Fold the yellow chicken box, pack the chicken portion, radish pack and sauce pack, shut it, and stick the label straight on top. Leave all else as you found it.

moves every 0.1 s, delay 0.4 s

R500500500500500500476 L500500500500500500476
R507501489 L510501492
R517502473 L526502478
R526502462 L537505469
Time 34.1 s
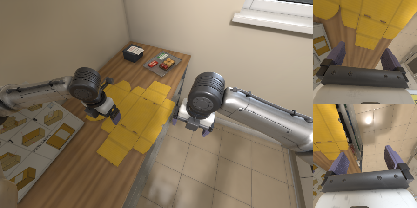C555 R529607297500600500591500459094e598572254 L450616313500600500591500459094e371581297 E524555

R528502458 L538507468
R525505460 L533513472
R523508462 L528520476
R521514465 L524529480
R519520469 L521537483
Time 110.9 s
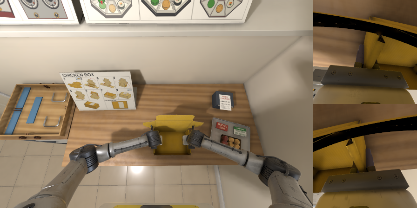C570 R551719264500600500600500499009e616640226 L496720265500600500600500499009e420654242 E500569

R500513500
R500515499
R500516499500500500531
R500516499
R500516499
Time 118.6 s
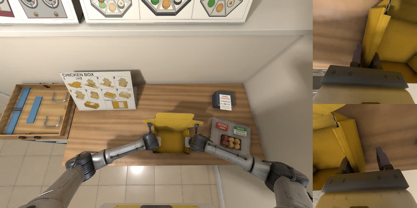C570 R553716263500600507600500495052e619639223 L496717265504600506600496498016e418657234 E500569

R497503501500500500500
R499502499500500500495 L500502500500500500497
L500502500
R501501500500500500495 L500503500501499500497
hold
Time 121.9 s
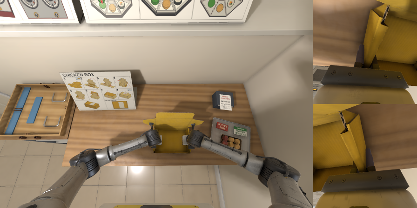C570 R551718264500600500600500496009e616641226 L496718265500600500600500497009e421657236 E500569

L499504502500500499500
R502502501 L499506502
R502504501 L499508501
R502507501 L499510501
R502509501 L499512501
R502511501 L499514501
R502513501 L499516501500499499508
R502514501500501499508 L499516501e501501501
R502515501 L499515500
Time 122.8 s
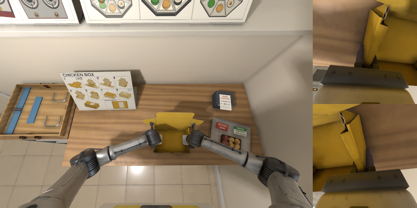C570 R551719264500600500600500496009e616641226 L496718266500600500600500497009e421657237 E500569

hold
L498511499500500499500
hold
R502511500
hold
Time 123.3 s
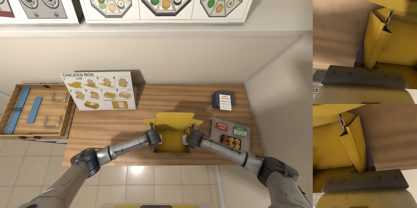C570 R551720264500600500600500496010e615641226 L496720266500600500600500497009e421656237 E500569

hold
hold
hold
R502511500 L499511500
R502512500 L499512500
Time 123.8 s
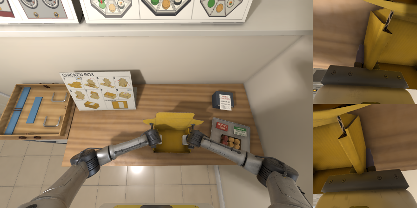C570 R551720264500600500600500496009e615641226 L496720266500600500600500497009e421656237 E500569

R503513501 L499512500
L499513500
L499513500500499501500
R504513501500501497500 L498513500
R504513501500501496500 L498513500500500502500
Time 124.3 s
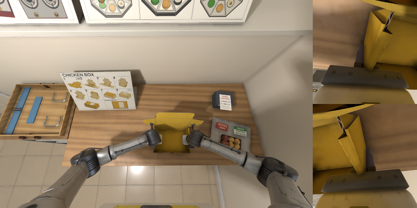C570 R551720265500600500600500496010e615641226 L496720266500600500600500497009e422656237 E500569

R504513501500501496500 L497513500500500503500
hold
hold
hold
hold
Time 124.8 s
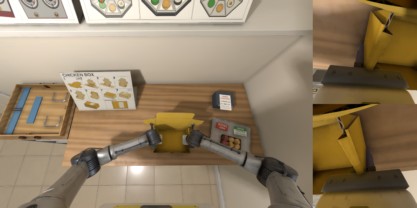C570 R551720265501600500600499496010e615641226 L496720266500600500600500496009e422657237 E500569

R504513500500501496517 L497513500500499502517
hold
hold
hold
R504513500500501497500
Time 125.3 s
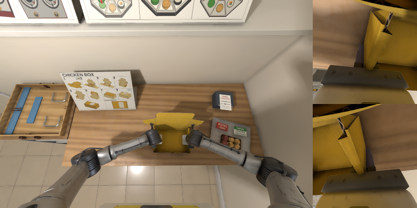C570 R551720265502600500600499496010e615641226 L496720266499600500600501497009e422657237 E500569

hold
L498513500500500502500
hold
hold
hold
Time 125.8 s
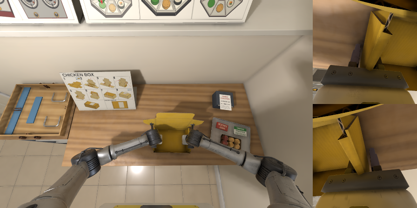C570 R551720265503600500600497496027e614642226 L496720266499600500600501497026e422657237 E500569

R503513500500501498500 L497513500500500503500
R504513500500501496500 L497512500500500504500
R504513500500501495500 L496512500500500505500
R504513500 L497512500500500505500
R503513500500500497500 L497512500
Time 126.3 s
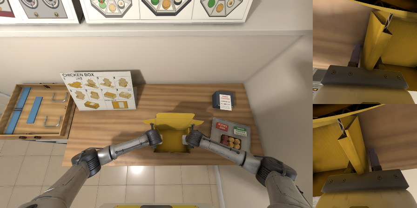C570 R552720265504600500600496496027e614642226 L496720266498600500600502497026e423657237 E500569

hold
hold
hold
hold
hold
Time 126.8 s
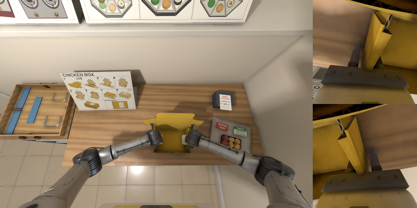C570 R552720265509600500600491496027e613642227 L495720266494600500600506497026e423657238 E500569

L498512500500499502500
hold
R502512500500501499508 L498512500500500502508
R502510500500501500500 L499510500500500501500
R502508501500501501500 L499508500500500500500
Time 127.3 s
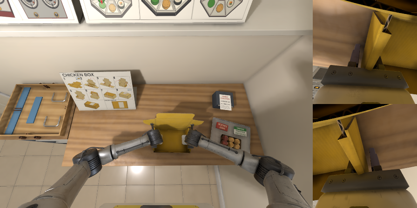C570 R552720265509600500600491496027e613642227 L495720266494600500600506496026e424657238 E500569

R502506501500501501500 L500506501500500499500
R502504501500500501500 L500504501500500499500
R501501500500500502500 L500501501500500498500
R501499500500500503500 L500498501500500497500
R500497500500500503500 L501496500500500497500
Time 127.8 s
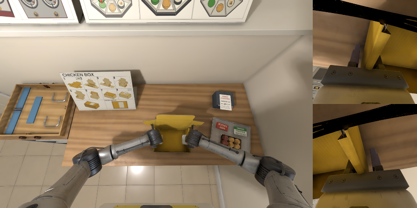C570 R552720265506600500600494495035e614642226 L496720266496600500600504496034e423657238 E500569

R499496500500500503500 L502495500500500497500
R499497501
R500499501500500501500
hold
hold
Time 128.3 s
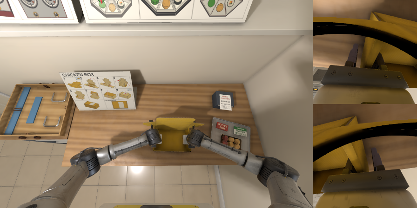C570 R552718265502600500600498495035e616641225 L496718267500600500600500496034e421656237 E500569

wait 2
R499502500
L500502499
R500502500
L500501500
hold
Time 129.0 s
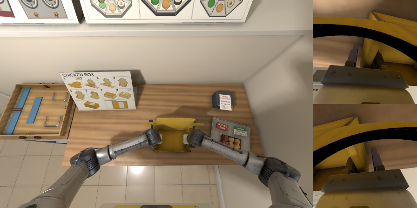C570 R552718265501600500600499495035e616641225 L496718267500600500600500496034e421656237 E500569

hold
R499479500500500501506 L500479501500500500504
R500459500500500501540e516485504 L499458501
R506455500500502501540 L496455502498499497500
R512463496500505500540 L492463501495498495500e483493505
R520474491500511500540 L487473498491497492500e479493502
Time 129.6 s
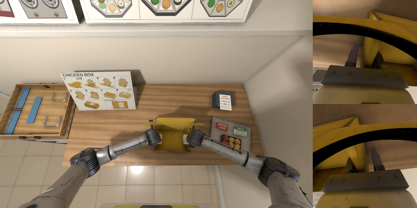C570 R552715265500600500600500495035e617640225 L496715266500600500600500496034e421656238 E500569

R529483489500516500540 L485481498488497489500
R534488489500518500540 L484485497486496488500
R534490489499518500534 L483485497486496487500
R533492492499518500500 L482485498487496487497
R531495495500518500500 L482485499487496487500
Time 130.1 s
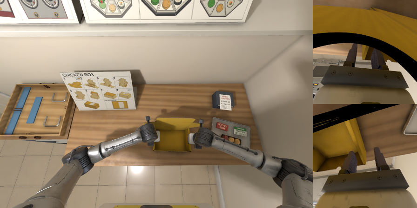C570 R560697262500600500598500480061e628629222 L491696267512599489599488501038e411653239 E500569

R526498497500519500500 L483485499486496487500
R521500499500518500500 L484485499486496487500
R518502501500518500500 L486484501487496488500
R518503501500518500500 L489484503487496488500
R519503502500518500500 L492484504487495488500
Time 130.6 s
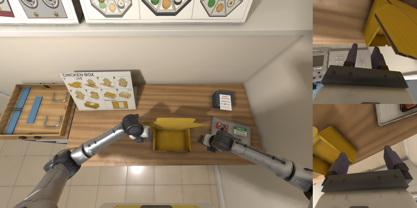C570 R577693258500600500585500448094e639617213 L482688266537587466593466514035e398649234 E500569

R519503503500518500500 L494486505487493489500
R519504503500518500500 L497488505487491491500
R519505503500518499500 L500490505487489493500
R519504503500519499500 L502491506487488494500
R518504504500518500500e504491499 L502490506487488494500
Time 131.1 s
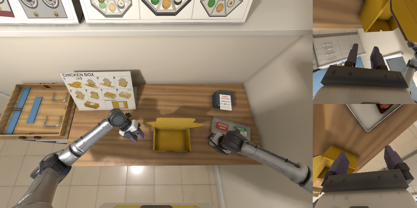C570 R587694259499600500563500422094e642611210 L476679267558566452582453533035e393647231 E500569

R519504504500518500500 L502490507488487494500
R519504504500518500500 L502490508488487494500
R519505503500518500500 L503491508487488494500
R519505503500518500500 L504490509487488494500
R519504504500518500500 L505490509487488493500
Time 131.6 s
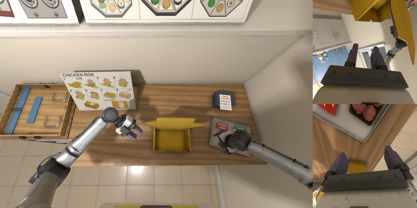C570 R596697260500600500536500407094e644607208 L477674270574548452567455558035e393648227 E500569

R519504503500518500500 L505490509488487493500
R519504503500518500500 L505490510488487494500
R518504504500518500500 L505490510487488494500
R518504504500518500500 L504489511487488494500
R517504503500517500500 L504490511488488494500
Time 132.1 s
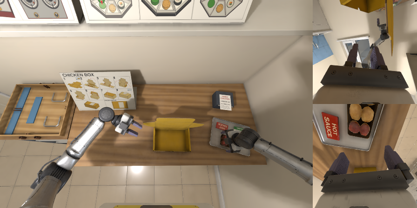C570 R607699262499600500502500400094e645605207 L479669275588528462546465582035e395651223 E500569

R511503501500511499500 L504490510488488493500
R504501501 L504490511487487493500
L504490511487487494500
L504491510489488494500
L502495506493493496500
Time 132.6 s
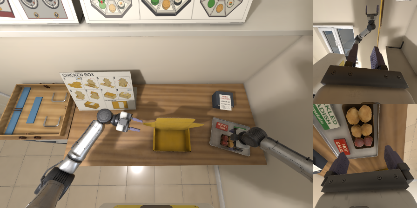C570 R616701263499600500470499405094e645604206 L481663281597511479523483596035e398653218 E500569

hold
hold
hold
hold
hold
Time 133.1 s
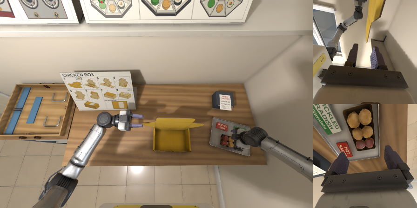C570 R617701264500600500469500405094e645604206 L483659285600499496504500600035e400655214 E500569

R500499500 L500499500
L501499500
hold
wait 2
R510514498500499500500
R519529495500498500500
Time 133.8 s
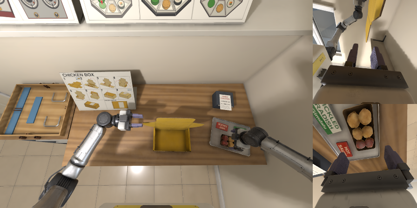C570 R617701264500600500469500405094e645604206 L483659285600499496504500600035e400655214 E500569

R518534494500498501500
R512531496
R506529499
R502525500
R500515500
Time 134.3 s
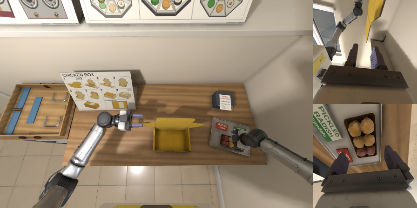C570 R622711262499600500471500404094e643609205 L483659285600499496504500600035e400655214 E500569

hold
hold
R500500500500500499495
R500500500
hold
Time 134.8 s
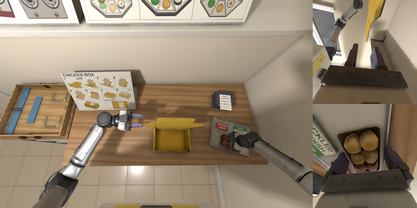C570 R624721262499600500471500404094e639617206 L483659285600499496504500600035e400655214 E500569

hold
hold
R500500500500500500495
hold
R500500500500500500495
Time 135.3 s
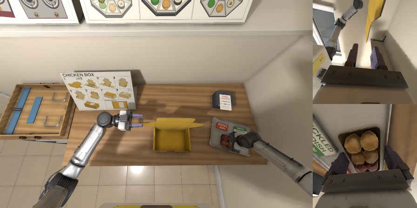C570 R624721262500600500471500404089e639617206 L483659285600499496504500600035e400655214 E500569

hold
R500500500500500500495
hold
R500500500500500500495
hold
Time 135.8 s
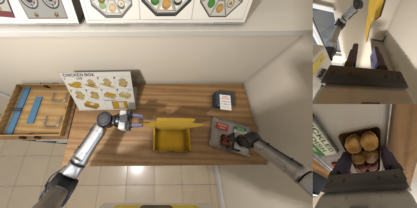C570 R624721262500600500471500404075e639617206 L483659285600499496504500600035e400655214 E500569

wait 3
R500498500
R500485500
R500471500
R501464501
R500466500
R500479500
R500493500
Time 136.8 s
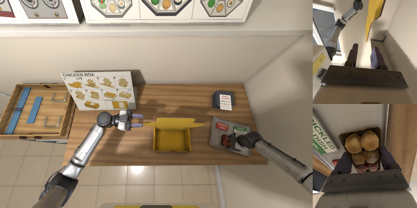C570 R624713262500600500471500404075e642612205 L483659285600499496504500600035e400655214 E500569

hold
hold
R480493499500497500500e501498503
R459487497500494500500
R450485496500494500500 L499499500
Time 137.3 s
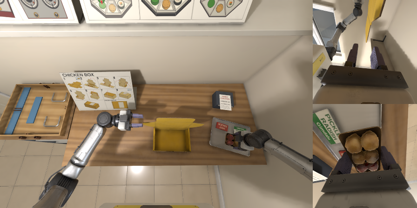C570 R624705262500600500471500404075e645604205 L483659285600499496504500600035e401655214 E500569

R450486495500494501500
R450486496500494501500
R450486497500494500500
R450488498500494500500
R450491499500494500500
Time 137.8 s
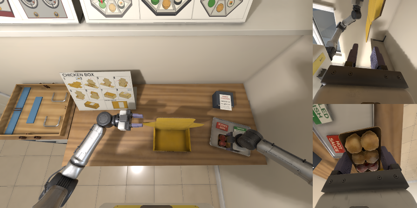C570 R604699260500600500480500402075e644607206 L483658285600499496504500600035e400655214 E500569

R449494501500496500500
R449496502500498500500e475536513
R449498503500498501500
R449500505
R448501505500499500500
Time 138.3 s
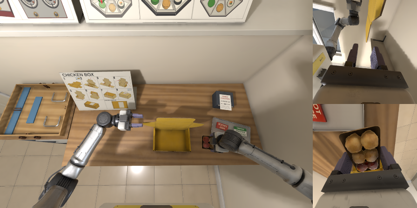C570 R574694260500600500490500400074e636622209 L483658285600499496504500600035e400655214 E500569

R448501504500498500500
R448500505500498500505e460529518
R449501505e459525519
R449501505500499500500e457523518
R450502504500498501500e457521516
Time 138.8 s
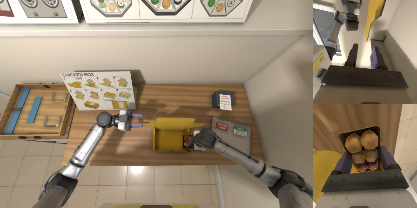C570 R547694262500600500493500400074e617642217 L483658285600499496504500600035e400655214 E500569

R457507504500498501500e462516512
R467516504e469511508
R481528503
R493537503
R499542502
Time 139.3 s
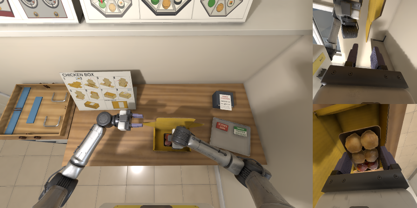C570 R523696265500600500496500400074e595653226 L483658285600499496504500600035e400655214 E500569

R501541501e493503497
R501531501
R501520501500500500512
R501510500
hold
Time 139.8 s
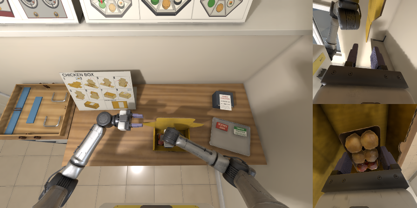C570 R517715266500600500496500400074e587657225 L483658285600499496504500600035e400655214 E500569

hold
hold
L500500500
hold
hold
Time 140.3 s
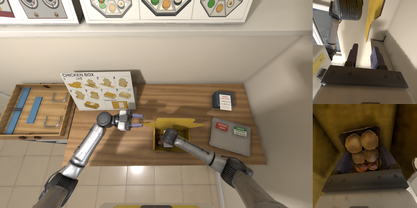C570 R518721267500600499496499400086e586657225 L483658285600499496504500600035e400655214 E500569

hold
R500478499
R500456498
R501448499e511495507
R503452498500499500508e511494509
R513461497e516492504
R526473495500498499500e525489498
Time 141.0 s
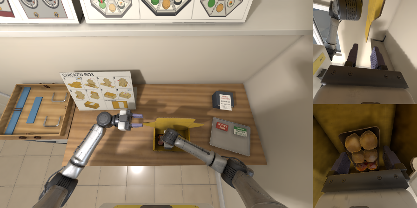C570 R518711266499600500496500400086e588657225 L483658285600499496504500600035e400655214 E500569

R540485494500496499500e537485493
R548494493499496500500e544480488
R552498493499496500500e547475485
R552498493500495500500e546471484
R551498493500495500500e544468484
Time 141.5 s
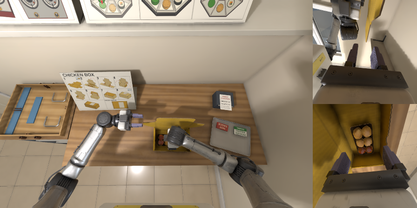C570 R525694264500600501499501400093e600651225 L483658285600499496504500600035e400655214 E500569

R551498492500495500500e542465484
R551498493500495500500e539462485
R551499495500495499500e536460487
R548501498500493499500
R544503500501489499500
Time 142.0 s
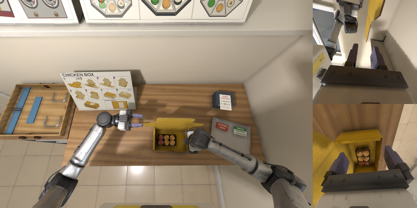C570 R555692260499600500508500400094e624635216 L483658285600499496504500600035e400655214 E500569

R540504503502486498500
R538504505502483498500
R537505507502482498500
R537506507502482497500
R537507507503482497500
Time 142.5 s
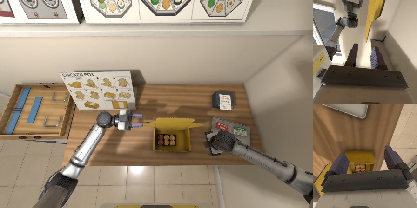C570 R581693259501600502526501403094e639616211 L483658285600499496504500600035e400655214 E500569

R537506507503482497500
R537506507502482497500
R537506508502482498500
R537506508502482498500
R537506507503482497500
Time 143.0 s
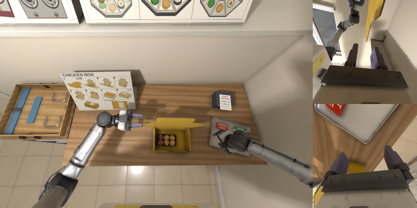C570 R599696262504600507554503416094e645604210 L483658285600499496504500600035e400655214 E500569

R536506507503482497500
R536506508502482497500
R536505508502482498500
R537506508503482498500
R537506507503482497500
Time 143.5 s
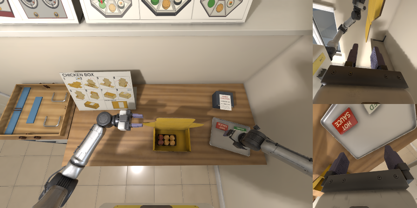C570 R619699265506599513579503439094e647597209 L483658285600499496504500600035e400655214 E500569

R534505507502483497500
R521503505501490498500
hold
hold
hold
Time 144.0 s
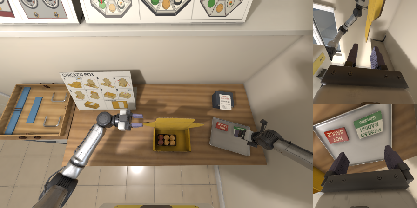C570 R640703270505598519596501472094e648594210 L483658285600499496504500600035e400655214 E500569

R503515510
R505529519
R502533519
R503531513e486529514
R503529507
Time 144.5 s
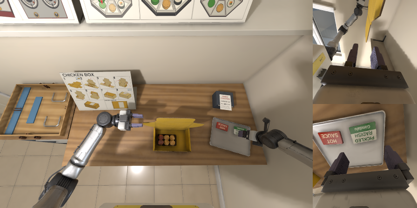C570 R643705272505598520597500475094e647597211 L483659285600499496504500600035e400655214 E500569

R501525503
R499516500
R500506499
hold
R500499500500500500497
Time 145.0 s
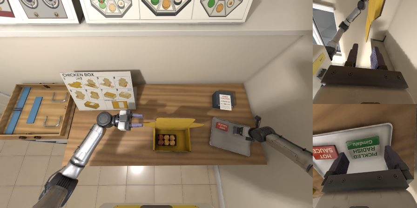C570 R644720278505598520597500474094e640613217 L483659285600499496504500600035e400655214 E500569

R499500500
hold
hold
R500500500500500500497
hold
